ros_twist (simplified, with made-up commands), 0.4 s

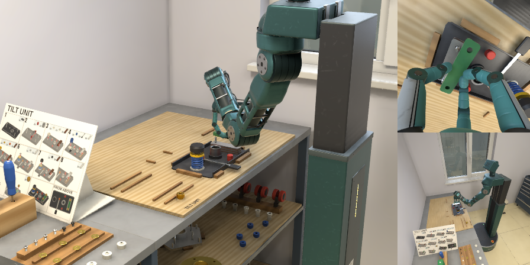R 428 -330 874, -1 0 -100, 7 100 0, 15, tips 0 -33 153, 7 4 148, -6 4 152. Base. Camera -611 1579 1629, 49 -81 -33, -86 -52 0

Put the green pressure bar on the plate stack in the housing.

twist: {linear: {x: 0.032, y: -0.031, z: -0.029}, angular: {x: -0.04, y: 0.03, z: 0.10}}
gripper: {position: 0.000}
thumb: {thumb_x: 0.000, thumb_y: 0.000, thumb_z: 0.000}
index: {index_x: 0.000, index_y: -0.002, index_z: 0.000}
middle: {middle_x: -0.002, middle_y: 0.000, middle_z: 0.002}
cmd_vel: {linear: {x: 0.000, y: 0.000}, angular: {z: 0.000}}
